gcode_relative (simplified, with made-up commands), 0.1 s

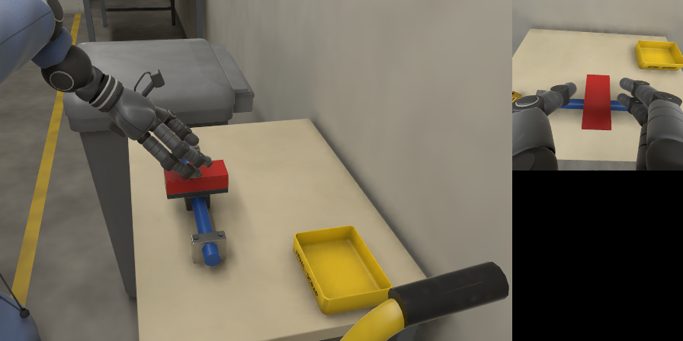R 776 -174 955, 74 8 -66, 11 -99 0, 73, tips 0 -48 176, 15 47 178, -15 47 178. Base. Camera 774 -934 1420, 14 82 -56, 99 -13 5

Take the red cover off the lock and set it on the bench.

G91 G1 X-1.9 Y-0.8 Z-6.4 A0.0 B0.0 C0.0 S73.8
